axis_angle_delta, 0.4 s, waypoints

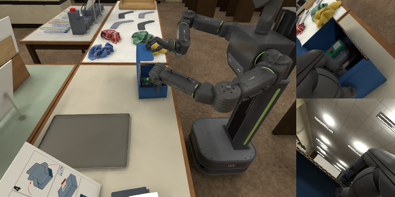R 614 -54 234, 87 7 -49, 49 3 87, 6, tips 12 29 104, 16 47 106, 5 48 105, -10 46 102, -23 43 91. L 565 81 56, -3 0 -100, -6 100 0, 4, tips 14 -30 104, 19 -46 106, 4 -47 105, -10 -48 102, -23 -48 92. Base. Camera 658 838 642, -4 -76 -65, -100 5 1

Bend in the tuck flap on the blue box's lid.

right position: -0.8 0.3 -2.8; rotation: -0.08 1.00 0.00 12.8; gripper: 2.3; thumb: 0.1 -1.1 -0.1; index: 0.0 1.3 -0.2; middle: 0.1 1.1 -0.1; ring: 0.0 1.2 -0.1; little: -0.1 1.3 0.1
left position: 0.0 0.0 0.0; rotation: 0.10 0.24 0.97 0.7; gripper: 0.0; thumb: 0.3 -3.0 -1.6; index: -0.3 1.9 -0.9; middle: 0.0 0.7 -0.3; ring: 0.1 0.2 -0.1; little: 0.1 0.2 -0.1
base: 0.0 0.0 0.0
